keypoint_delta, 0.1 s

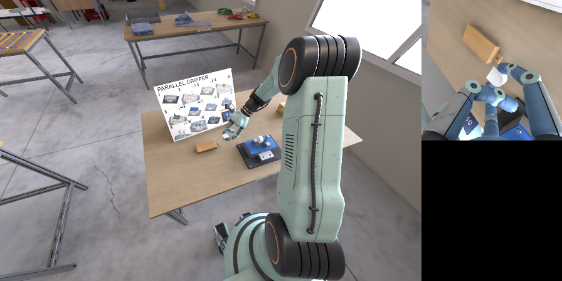R 76 582 454, -57 78 -26, 75 62 22, 32, tips 0 28 102, 20 9 150, -20 9 150. Base. Camera 658, 0 81 58, 100 0 0

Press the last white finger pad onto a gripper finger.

R490480488533519482515496474t500500501i492499497m509498498 B500500500
